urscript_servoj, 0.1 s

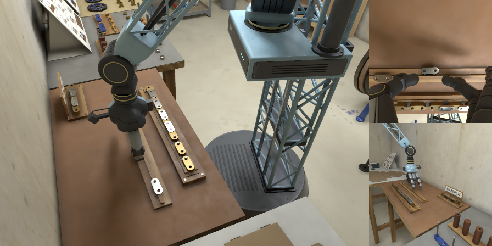R joints -74 48 -45 116 53 40 68, 518 358 53, 0 -2 -100, 26 -96 2, 50, tips 0 -38 159, 30 124 157, 0 35 161, -30 125 157. Torso joints 537. Camera 404 949 672, -4 -74 -67, -100 6 -1
servoj([-1.2903, 0.8426, -0.7895, 2.0213, 0.9322, 0.6985, 1.1951])
rq_move(171)
set_thumb([0.000, -0.038, 0.159])
set_index([0.030, 0.124, 0.157])
set_middle([0.000, 0.035, 0.161])
set_ring([-0.030, 0.125, 0.157])
set_torso([0.537])

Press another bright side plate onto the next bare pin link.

servoj([-1.2893, 0.8409, -0.7867, 2.0240, 0.9324, 0.6927, 1.1866])
set_index([0.030, 0.125, 0.157])
set_middle([0.000, 0.036, 0.161])
